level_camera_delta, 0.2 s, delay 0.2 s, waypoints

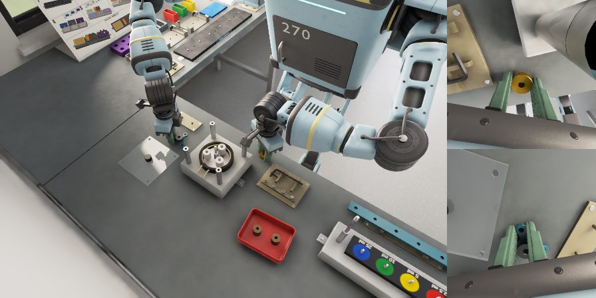R -202 769 628, 0 100 0, 14 0 99, 16. L 106 767 550, 0 100 0, -42 0 91, 28. Base. Camera 781, -3 80 60, 100 3 0

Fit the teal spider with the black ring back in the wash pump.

R500468500500498500484 L500500500500500500472 B499500500
